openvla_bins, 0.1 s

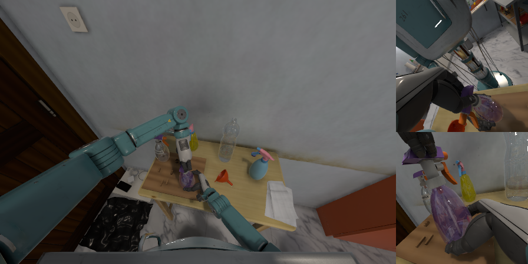R -52 261 701, -82 22 53, 24 -71 67, 68, tips 17 5 125, 23 88 127, 6 88 124. L -57 144 583, 1 70 72, -34 -67 66, 14, tips 28 -33 123, 19 -68 125, 5 -56 124. Base. Head 0 46. Camera 744, 0 -70 -72

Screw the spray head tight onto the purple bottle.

128 128 128 128 128 128 142 128 128 128 128 128 128 128 128 128 128 128 128 128 128 128 1 128 128 128 128 128 128 128 128 128 128 128 128 128 128
